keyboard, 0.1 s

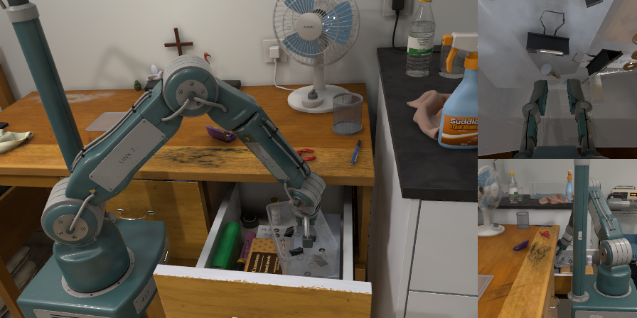R 97 740 871, 4 88 47, -100 1 5, 20. Camera 1514, -6 51 86, 99 11 0

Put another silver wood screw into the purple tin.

> f5 w3
